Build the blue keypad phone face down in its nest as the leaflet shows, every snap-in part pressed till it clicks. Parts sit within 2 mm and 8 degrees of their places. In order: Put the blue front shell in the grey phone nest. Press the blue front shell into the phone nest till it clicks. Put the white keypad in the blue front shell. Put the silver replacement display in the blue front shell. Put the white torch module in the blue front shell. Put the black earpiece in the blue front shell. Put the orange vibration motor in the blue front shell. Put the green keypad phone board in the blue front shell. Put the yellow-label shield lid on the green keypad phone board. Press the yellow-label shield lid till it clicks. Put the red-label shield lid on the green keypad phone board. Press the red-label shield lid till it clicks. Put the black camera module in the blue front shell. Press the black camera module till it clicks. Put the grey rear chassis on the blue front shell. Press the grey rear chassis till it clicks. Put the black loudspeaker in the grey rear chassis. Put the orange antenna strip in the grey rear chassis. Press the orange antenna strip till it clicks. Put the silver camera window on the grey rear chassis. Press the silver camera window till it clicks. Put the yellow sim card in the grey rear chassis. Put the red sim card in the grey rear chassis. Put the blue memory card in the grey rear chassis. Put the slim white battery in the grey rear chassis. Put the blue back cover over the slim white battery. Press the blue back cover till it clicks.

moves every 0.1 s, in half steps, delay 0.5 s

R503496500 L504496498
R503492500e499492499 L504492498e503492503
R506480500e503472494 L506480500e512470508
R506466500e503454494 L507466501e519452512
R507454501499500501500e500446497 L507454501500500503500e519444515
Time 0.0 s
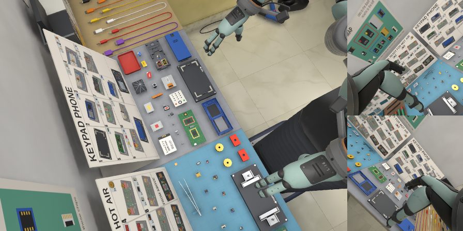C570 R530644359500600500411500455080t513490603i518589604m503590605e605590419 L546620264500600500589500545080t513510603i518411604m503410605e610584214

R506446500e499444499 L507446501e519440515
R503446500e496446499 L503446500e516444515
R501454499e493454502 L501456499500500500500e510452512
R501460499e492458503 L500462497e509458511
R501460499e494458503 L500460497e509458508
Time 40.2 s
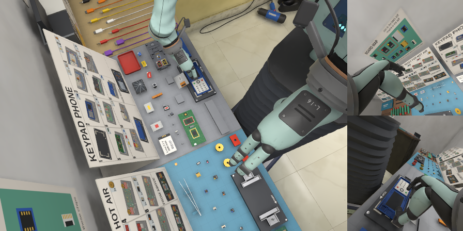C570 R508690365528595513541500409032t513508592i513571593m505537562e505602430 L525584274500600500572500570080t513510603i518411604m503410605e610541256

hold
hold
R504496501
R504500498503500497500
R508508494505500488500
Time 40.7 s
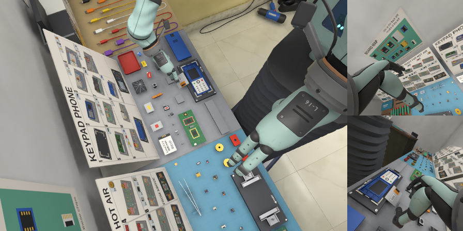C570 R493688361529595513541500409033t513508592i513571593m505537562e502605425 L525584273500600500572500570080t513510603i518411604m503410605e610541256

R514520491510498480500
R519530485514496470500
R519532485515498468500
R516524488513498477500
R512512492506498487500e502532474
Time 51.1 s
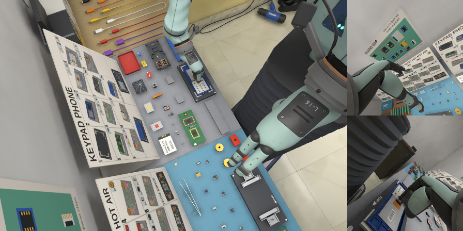C570 R515693358512597479548476415000t518537567i515540604m505537563e517614441 L525584273500600500572500570080t513510603i518411604m503410605e609541256

hold
hold
R503492500
R503488500
R496484496504500504500
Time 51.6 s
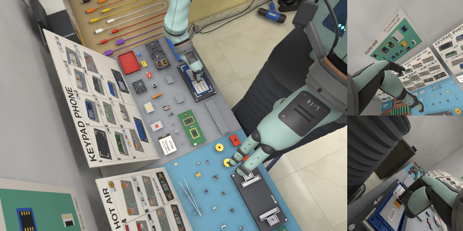C570 R515693359512597479548476416000t518537567i515540604m505537563e517614441 L525584273500600500572500570080t513510603i518411604m503410605e609541256

R488480492510500507500
R481484488515500508500
R478492488516500509500
R487496494510500507500
hold
R504496501501500501500
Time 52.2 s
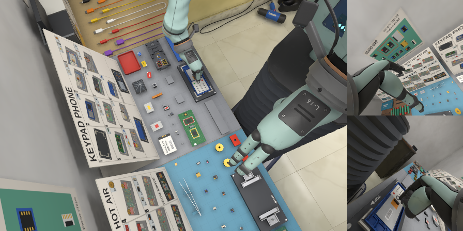C570 R513691358510598482548479415000t518537567i515540604m505537563e516612441 L525584274500600500572500570080t513510603i518411604m503410605e610541256

R504496501
hold
R503496500499500499500
R511500502493500496500
R523504507485500492500
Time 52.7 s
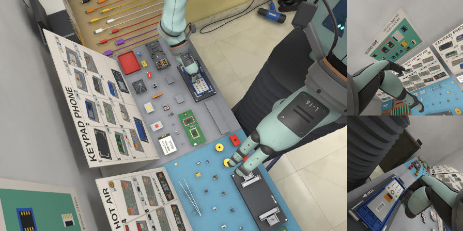C570 R509690357505599491549489413000t518537567i515540604m505537563e511608437 L525584273500600500572500570080t513510603i518411604m503410605e609541256

R526504510484500491500
R523504507485500492500
R514504505
R507506501
R504506498
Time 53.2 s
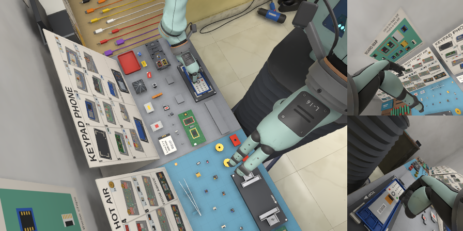C570 R512691358509599486549483414000t518537567i515540604m505537563e514610439 L525584273500600500572500570080t513510603i518411604m503410605e610541256

R501504499500500500500
hold
R503498500
R503498503
hold
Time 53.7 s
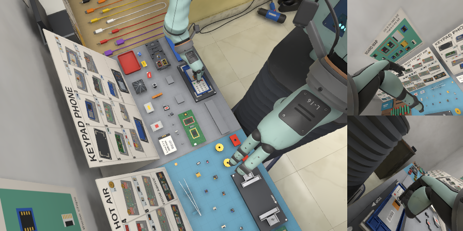C570 R515693359512597479548476416000t518537567i515540604m505537563e517614441 L525584274500600500572500570080t513510603i518411604m503410605e610541256

R501496501
R500496503
hold
hold
R504494498
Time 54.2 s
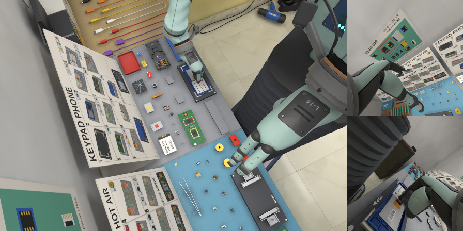C570 R515693359512597479548476416000t518537567i515540604m505537563e517615441 L525584274500600500572500570080t513510603i518411604m503410605e610541256

R504490498
R496484496504500504500
R487480494510500507500
R481484488515500508500
R478490488516500509500
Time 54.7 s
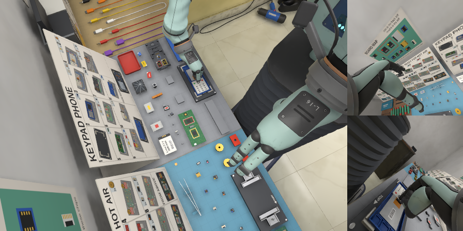C570 R514693359512597479548476416000t518537567i515540604m505537563e517614441 L525584273500600500572500570080t513510603i518411604m503410605e609541256

R487494494510500507500e479482481
Re491490492
R503496500501500501500
hold
hold
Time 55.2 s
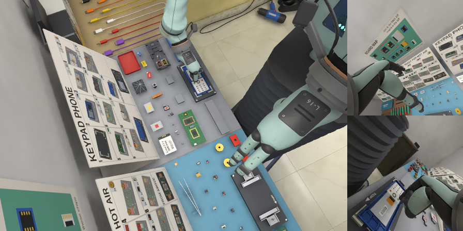C570 R511690357507599488549485414000t518537567i515540604m505537563e513610439 L525584274500600500572500570080t513510603i518411604m503410605e609541256

R513500504493500496500
R523502507485500492500
R527504509484500491500
R524504509485500492500
R514506505491500495500
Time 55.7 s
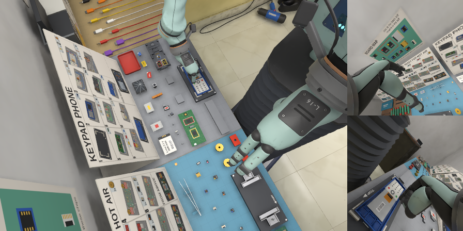C570 R509690357505599491549490413000t518537567i515540604m505537563e511607437 L525584274500600500572500570080t513510603i518411604m503410605e610541256

R506506500
R504506498
R503504500
hold
R501498501
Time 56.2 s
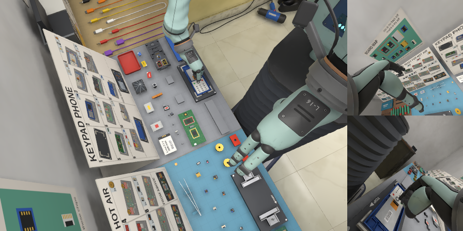C570 R515692359512597479548476416000t518537567i515540604m505537563e516612441 L525584274500600500572500570080t513510603i518411604m503410605e610541256

R501498501
R501498501
R500498503
hold
hold
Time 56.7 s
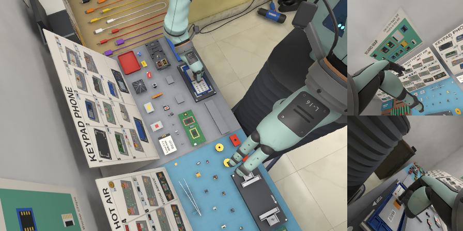C570 R515693358513597479548476416000t518537567i515540604m505537563e516614441 L525584273500600500572500570080t513510603i518411604m503410605e609541256

R504496501
R504492501
R501488499
R494484495504500504500
R488480492510500507500
R483484490515500508500
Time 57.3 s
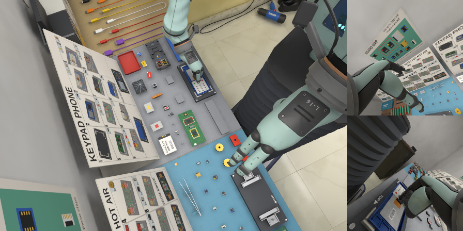C570 R514694359512597479548476416000t518537567i515540604m505537563e517614441 L525584273500600500572500570080t513510603i518411604m503410605e609541256

R478492488517500510500
R487494494
R499494499
hold
hold
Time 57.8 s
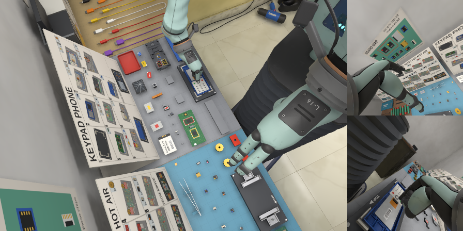C570 R513691358510598483548480415000t518537567i515540604m505537563e514610440 L525584274500600500572500570080t513510603i518411604m503410605e609541256

R513500504494500497500
R523504507487500494500
R526504507484500491500
R523504507485500492500
R516504503491500495500
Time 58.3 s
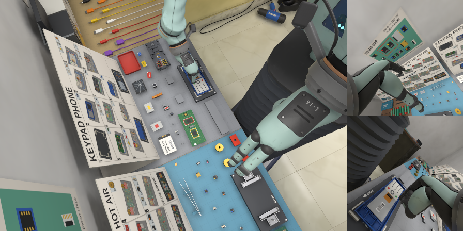C570 R509690357506599490549489414000t518537567i515540604m505537563e511608437 L525584273500600500572500570080t513510603i518411604m503410605e610541256

R507506501
R503506500
R501504499
hold
hold
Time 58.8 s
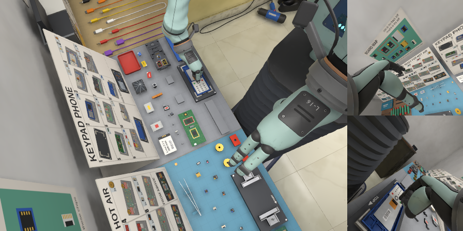C570 R514691358511597480548477415000t518537567i515540604m505537563e516612441 L525584274500600500572500570080t513510603i518411604m503410605e610541256

R503498503
R502498504
hold
R501498501
R501498501
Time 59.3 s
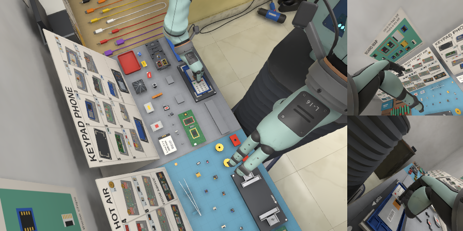C570 R515693358512597479548476416000t518537567i515540604m505537563e517614441 L525584273500600500572500570080t513510603i518411604m503410605e609541256

R501496501
R503492500
R503488497
R496484496504500504500
R488480492510500507500
R483484490516500509500e471468479
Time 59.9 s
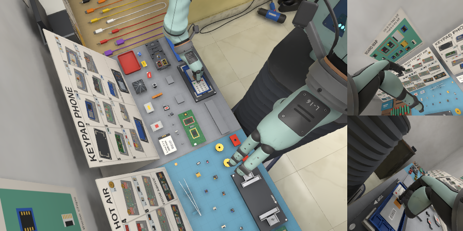C570 R515694359512597479548476416000t518537567i515540604m505537563e517614441 L525584274500600500572500570080t513510603i518411604m503410605e609541256

R478492488517500510500e469476472
R485494492
hold
R501496501501500501500
hold
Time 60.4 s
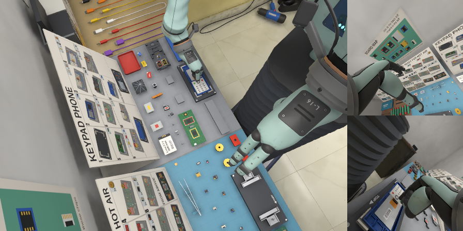C570 R513691358510598483548480415000t518537567i515540604m505537563e514610440 L525584274500600500572500570080t513510603i518411604m503410605e609541256

R504496501500500500500
hold
hold
R513500504493500496500
R523504507485500492500
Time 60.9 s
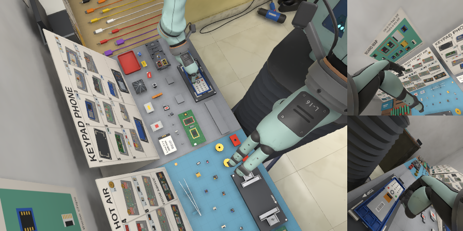C570 R509690357505599491549489413000t518537567i515540604m505537563e510607436 L525584273500600500572500570080t513510603i518411604m503410605e610541256

R527506509484500491500
R524504509485500492500
R514504505
R507506501
R504506498500500500500
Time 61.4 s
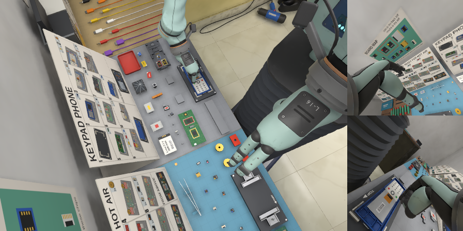C570 R510690357507599489549487414000t518537567i515540604m505537563e511607437 L525584273500600500572500570080t513510603i518411604m503410605e610541256

R501504499
R503502500
hold
R503498503
hold
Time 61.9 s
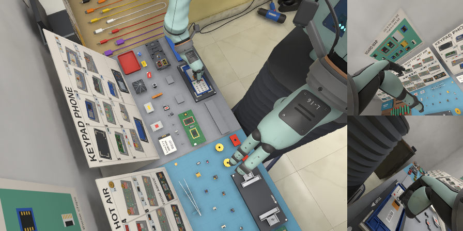C570 R515692359512597479548476415000t518537567i515540604m505537563e516612441 L525584274500600500572500570080t513510603i518411604m503410605e610541256

R500496503
hold
hold
hold
R503494500
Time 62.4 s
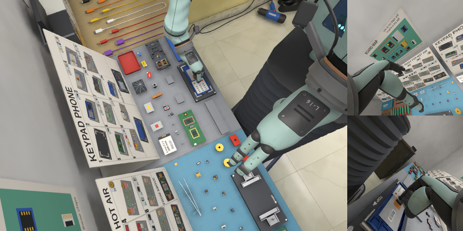C570 R515693359512597479548476415000t518537567i515540604m505537563e516613441 L525584274500600500572500570080t513510603i518411604m503410605e610541256

R501488499
R496482496506500503500
R488480492510500507500
R483486490513500509500
R478490488516500509500
R485494492510500507500
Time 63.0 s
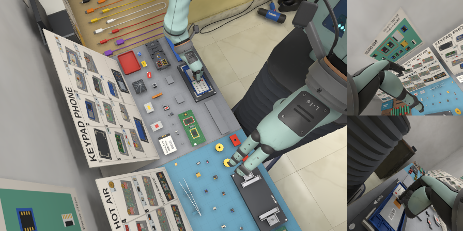C570 R514693359512597479548476415000t518537567i515540604m505537563e516613441 L525584274500600500572500570080t513510603i518411604m503410605e610541256

hold
R503496500501500501500
hold
hold
R512500505493500496500
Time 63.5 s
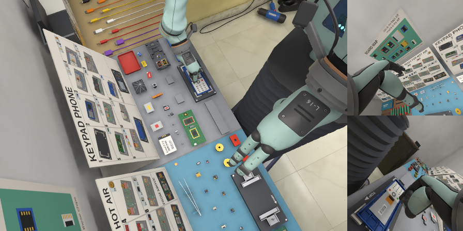C570 R510690357506599489549487414000t518537567i515540604m505537563e511608437 L525584273500600500572500570080t513510603i518411604m503410605e610541256

R523502510485500492500
R527504511484500491500
R523504510485500492500
R514506505491500495500e510514507
R507506501
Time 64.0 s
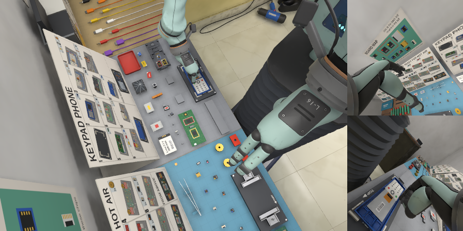C570 R509690357505599491549490413000t518537567i515540604m505537563e510607436 L525584274500600500572500570080t513510603i518411604m503410605e610541256

R503504500
R501502499
R501500501
R502498504
R502496504
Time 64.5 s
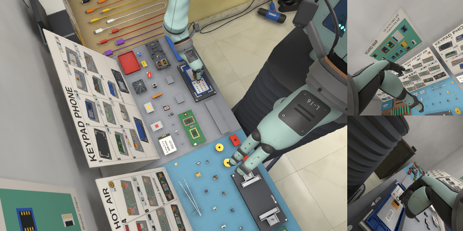C570 R515692359512597479548476416000t518537567i515540604m505537563e515611441 L525584274500600500572500570080t513510603i518411604m503410605e610541256

R502496504
R502498504
R500498503
R500496503
Ri500499500
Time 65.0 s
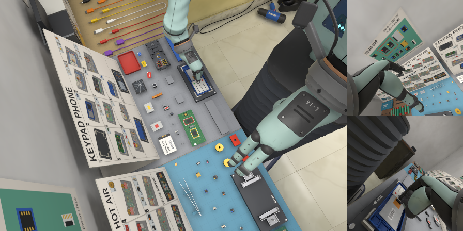C570 R514693359512597479548476416000t518537567i515540604m505537563e516612441 L525584273500600500572500570080t513510603i518411604m503410605e610541256

R503494500
R503488497
R497482494506500503500
R488480492510500507500i500501500
R480486490515500511500
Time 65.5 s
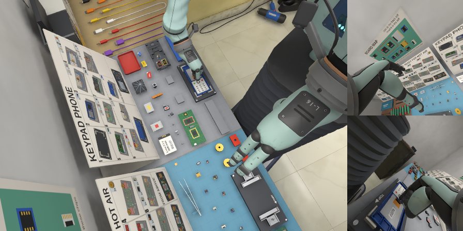C570 R514693360512597479548476416000t518537567i515540604m505537563e516612441 L525584273500600500572500570080t513510603i518411604m503410605e610541256

R478492488516500509500i500501500
R487494494510500507500
hold
hold
R503496500500500500500
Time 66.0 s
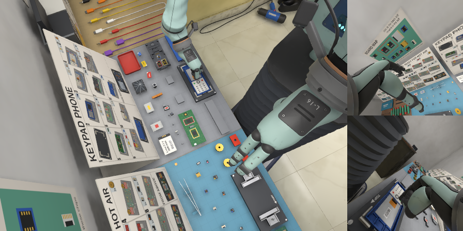C570 R512690359510598483548480415000t518537567i515540604m505537563e514608440 L525584274500600500572500570080t513510603i518411604m503410605e610541256

hold
Ri500498500
Rt500500506i499505502
Rt498493525i498522504
Rt496473536i498536502
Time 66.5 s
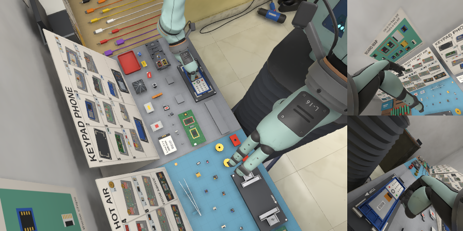C570 R509690358505599491549489413000t518537567i515540604m505537563e511606437 L525584273500600500572500570080t513510603i518411604m503410605e610541256

Rt496457528i499536499
Rt497462512i500528495
Rt499476500
hold
Rt500495499
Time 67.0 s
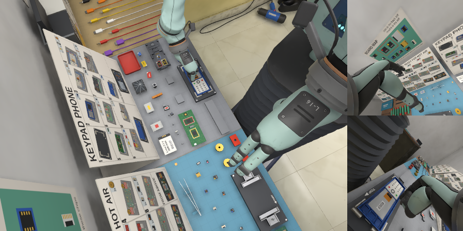C570 R509690358505599491549489413000t517537577i514548607m505537563e510606437 L525584273500600500572500570080t513510603i518411604m503410605e610541256

Rt500503500i500499500
R501496496500504500500t500508499i500494497
R501496490500510500500t500512495i500490491
R498498482500518500500t500510494i500491489
R495498476500524500500t500508493i501491488
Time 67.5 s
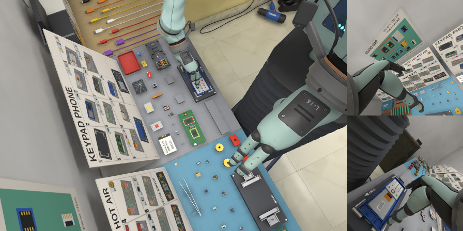C570 R509690358505599491549489413056t513492604i513585605m505537563e511606437 L525584274500600500572500570080t513510603i518411604m503410605e610541256

R493496469501532501500i501490493
R491496462501538501500i501490497
R491498459500540500500t504493490i501491499
R494496456500540500500t499498489i501488500e491514483
R495496455499540501500t500507493i501489500e513552501
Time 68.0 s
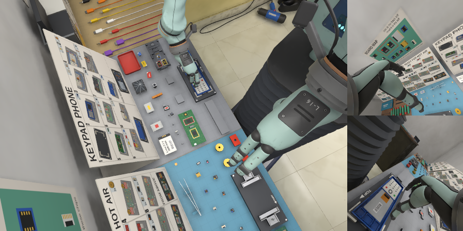C570 R508690356505599490542489410036t512506603i513573598m505537563e510606436 L525584274500600500572500570080t513510603i518411604m503410605e610541256

R492498458499542501500t501510495i501495500e530580508
R487500461500544503500t501510498i500497500
R485502460500544503500t501510499i500498500
R487502458501544501500t501510500
R487504458501544501500
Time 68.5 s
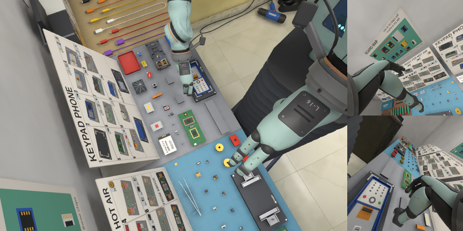C570 R505690345502600491509490401027t513507595i514558592m505537563e506606431 L525584273500600500572500570080t513510603i518411604m503410605e610541256

R488506460500544503500t500501499i501496498m500500499
R490508461500544503500t501500500i500499500m501500500
R490508461501542501500t500502500
R488506460501542501500t500504500m500500501
R488508460501542501500t500502499i500499499m499500500
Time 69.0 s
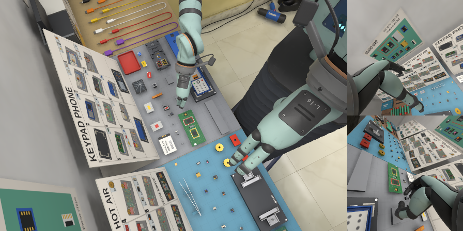C570 R501691333498600491470490405009t514522591i515551592m505537562e515629430 L525584274500600500572500570080t513510603i518411604m503410605e610541256

R490508461501540501500t500502500i500501500
R493506466501536501500
R494506473501530501500
R498504482503522500500
R499500489503514500500
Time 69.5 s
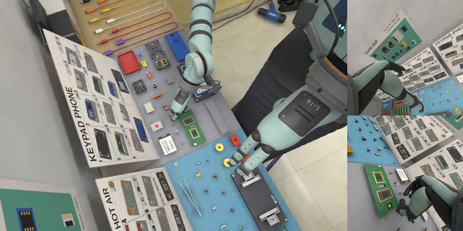C570 R497693322495600492435490425004t514526591i515549592m506537562e524649417 L525584274500600500572500570080t513510603i518411604m503410605e609541256

R500500494501508501500
hold
hold
hold
hold
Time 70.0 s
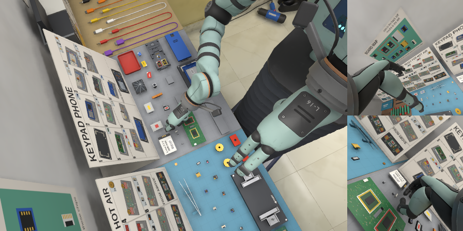C570 R495695313493600494415491448002t515528591i515550592m505537562e532659401 L525584273500600500572500570080t513510603i518411604m503410605e609541256

R504506496
R507514493
R505510494
R503506497
R503504500
R503502500
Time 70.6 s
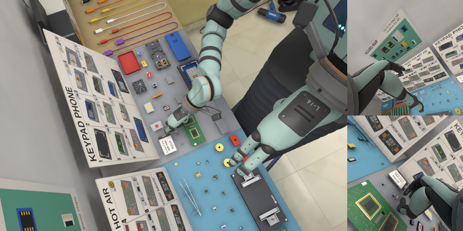C570 R494696312492600495413491451002t515528591i515550592m505537562e533660399 L525584273500600500572500570080t513510603i518411604m503410605e609541256

hold
hold
Rt500502500i500497500
Rt500504500i500495500
Rt500504500
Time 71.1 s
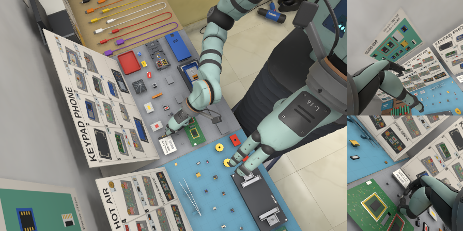C570 R495699311492600495413491451002t515528591i515550592m505537562e534661398 L525584273500600500572500570080t513510603i518411604m503410605e609541256

Rt500501500
R501498501t501501498i501498498
Rm500500498
Rt500502499i500497499m500500497
Rt500503499i500497499
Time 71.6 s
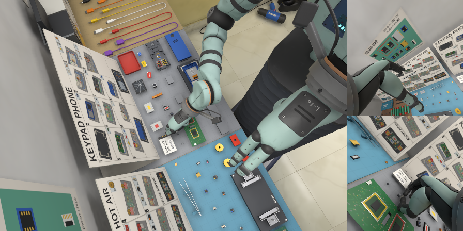C570 R495699311492600495413491451000t515530591i515548592m505536562e534661398 L525584273500600500572500570080t513510603i518411604m503410605e609541256

Rm500500498
hold
hold
R503492500
R503488500
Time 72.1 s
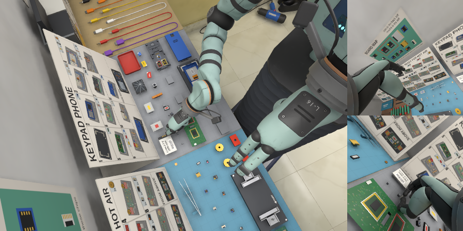C570 R495699311492600495413491451000t515530590i515547592m505536560e534661398 L525584273500600500572500570080t513510603i518411604m503410605e609541256

R503488500
R503486500
R501482501e492496500
R500476503
R503474508504500504500
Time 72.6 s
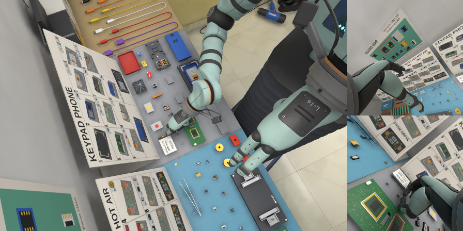C570 R495699311492600496413491451000t515530590i515547592m505537558e534661398 L525584273500600500572500570080t513510603i518411604m503410605e609541256

R505476515513502506500
R505484524517502508500
R506490527519502509500
R506494529522502509500
R506498532523502510500
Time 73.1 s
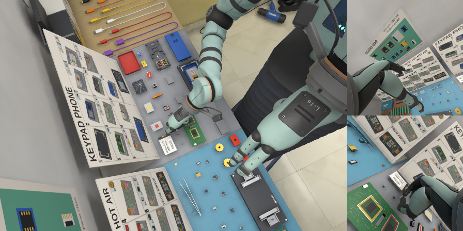C570 R495694311492600496414491451000t515530590i515547592m505537558e533660398 L525584273500600500572500570080t513510603i518411604m503410605e609541256

R507498531523502510500
R506498529523502510500
R506498529522502509500
R506498529522502509500m500500499e504500501
R506498529523502510500
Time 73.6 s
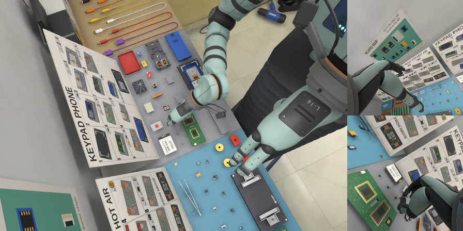C570 R495692319484598513413493451000t515530590i515547592m505537558e535661397 L525584273500600500572500570080t513510603i518411604m503410605e609541256

R506498529523500510500t500500501i500499501m500500505
R507500531522500509500t499503501i500497501m500500505
R507500531522502509500
R506500529522502509500t500504500
R504502531522500509500t501502499i501497498m500501500
